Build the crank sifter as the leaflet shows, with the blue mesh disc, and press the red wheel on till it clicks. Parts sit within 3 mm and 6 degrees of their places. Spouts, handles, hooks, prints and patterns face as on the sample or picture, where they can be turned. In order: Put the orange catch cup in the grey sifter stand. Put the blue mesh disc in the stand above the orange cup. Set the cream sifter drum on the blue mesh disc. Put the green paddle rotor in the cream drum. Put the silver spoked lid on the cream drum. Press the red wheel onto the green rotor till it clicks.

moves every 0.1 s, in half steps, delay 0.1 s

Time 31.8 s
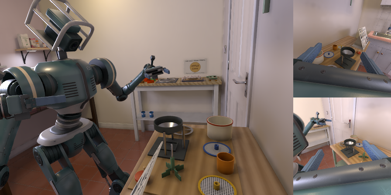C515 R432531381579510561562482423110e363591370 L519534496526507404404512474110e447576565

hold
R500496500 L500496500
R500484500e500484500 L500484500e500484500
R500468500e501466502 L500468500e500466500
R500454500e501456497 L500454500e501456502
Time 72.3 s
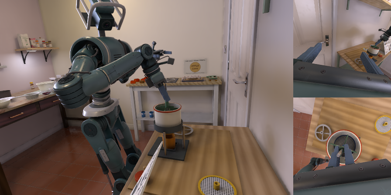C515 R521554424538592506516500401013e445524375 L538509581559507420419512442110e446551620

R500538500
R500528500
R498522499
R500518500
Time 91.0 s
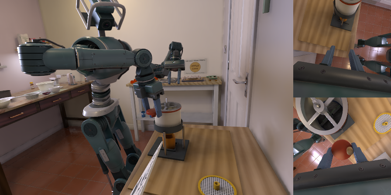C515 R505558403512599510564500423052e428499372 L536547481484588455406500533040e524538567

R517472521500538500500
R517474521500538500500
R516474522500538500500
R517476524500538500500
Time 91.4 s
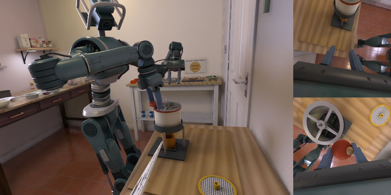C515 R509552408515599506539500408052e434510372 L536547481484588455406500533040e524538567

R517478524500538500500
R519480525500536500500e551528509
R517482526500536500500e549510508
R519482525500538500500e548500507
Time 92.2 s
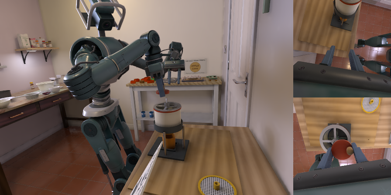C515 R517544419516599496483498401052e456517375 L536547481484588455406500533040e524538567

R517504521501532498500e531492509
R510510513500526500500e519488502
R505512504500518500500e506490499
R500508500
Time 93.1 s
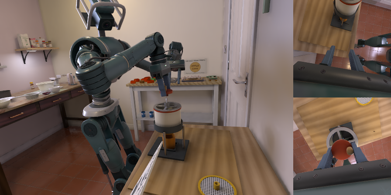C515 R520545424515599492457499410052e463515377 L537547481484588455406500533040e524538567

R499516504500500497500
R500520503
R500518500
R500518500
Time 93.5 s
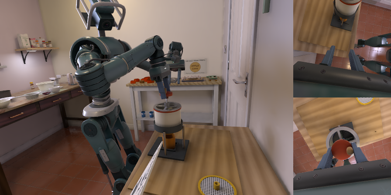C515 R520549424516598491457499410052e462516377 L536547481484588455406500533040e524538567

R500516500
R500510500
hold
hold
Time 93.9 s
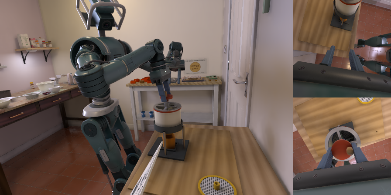C515 R520551424516598491457499410052e461517377 L536547481484588455406500533040e524538567

R500506500
R500512500
R497518500
R497524500
R498530499
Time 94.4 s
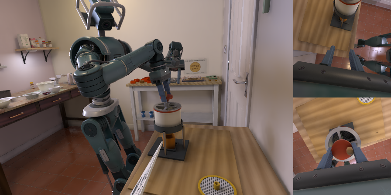C515 R520552424517598491457499410052e461517377 L536546482484588455406500533040e524538567

R498536499
hold
hold
hold
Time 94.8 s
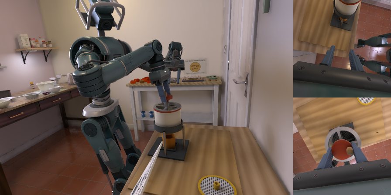C515 R520552424518598491457500410052e460517377 L536546482484588455406501533040e524538567

R498522499
R498510499
R498498499
R498488499
R500486500
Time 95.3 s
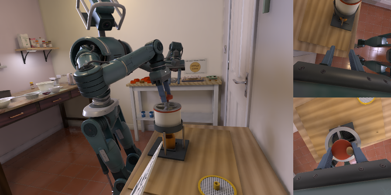C515 R520552424516598492457499410052e461517377 L537547481484588455406500533040e524538567

R499492502
hold
hold
R500508500
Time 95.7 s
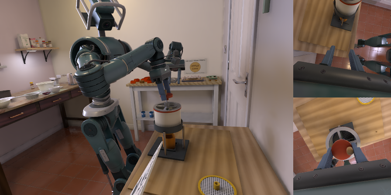C515 R520550424516598491457499410052e461517377 L537546481484588455406500533040e524538567

R500516500
hold
hold
hold
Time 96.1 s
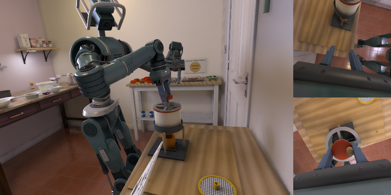C515 R520552424516598491457499410052e461517377 L536546481484588455406500533040e524538567

R500502500502500501520
hold
hold
hold
hold
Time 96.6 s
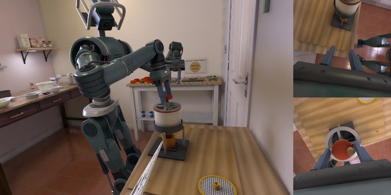C515 R520552424516598492457500410072e461517377 L536546481484588455406500533040e524538567

hold
R498490499
R497474500
R497452500e510474497
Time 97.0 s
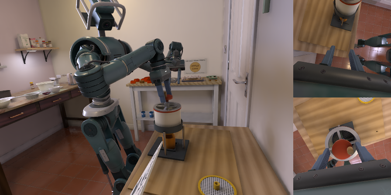C515 R520550424515598492457499410072e461517377 L537546481484588455406500533040e524538567

R496432499e511456496
R485432483498500499500e489450489
R471452462497500495500e454458481
R457474441496500492500e414468476
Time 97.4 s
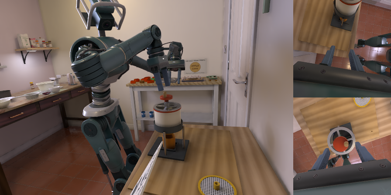C515 R518537422517598491457499410072e461509376 L537547481484588455406500533040e524538567

R450486425496498492500e385468478
R446492417495500491500
R446494417496500489500
R446494420496500489500
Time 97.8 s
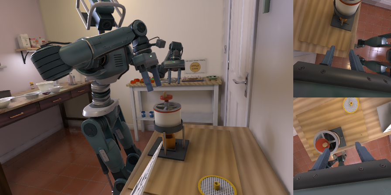C515 R507534405524596488457499410072e438501371 L536546481484588455406500533040e524538567

R448492424495500491500
R458494437495500493500
R472496455497500495500
R484498472
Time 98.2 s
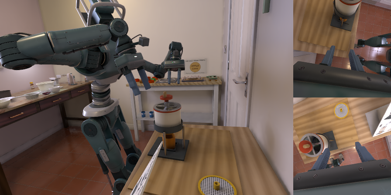C515 R497533391530594485458499409072e411492376 L536546481484588455406500533040e524538567

hold
R500500497
hold
hold
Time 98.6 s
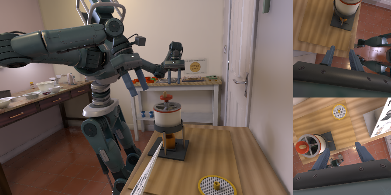C515 R495532388531594485457499409072e406490378 L536547481484588455406500533040e524538567

hold
hold
hold
hold
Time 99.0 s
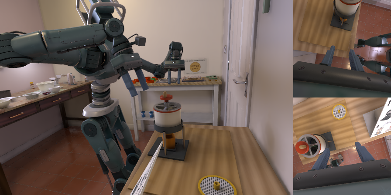C515 R495532388530594485457499410072e406490378 L536547481484588455406500533040e524538567

hold
hold
hold
hold
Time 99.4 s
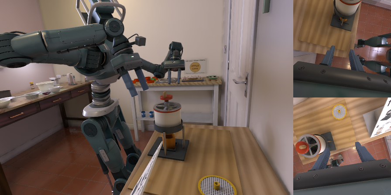C515 R495532388530594485457499410072e406490378 L536546481484588455406500533040e524538567

done
